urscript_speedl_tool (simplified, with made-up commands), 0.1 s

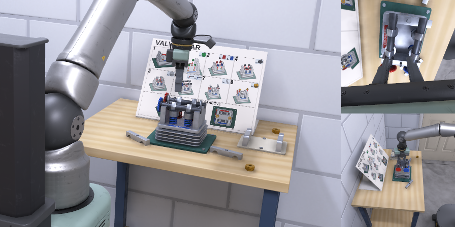R 54 374 1505, 0 100 0, -6 0 -100, 34. Camera 545, 2 29 96, 100 -8 0

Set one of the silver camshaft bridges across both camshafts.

speedl(in_tool([-0.194, 0.056, 0.050, 0.01, 0.01, -1.35]), a=5)
rq_move(84)
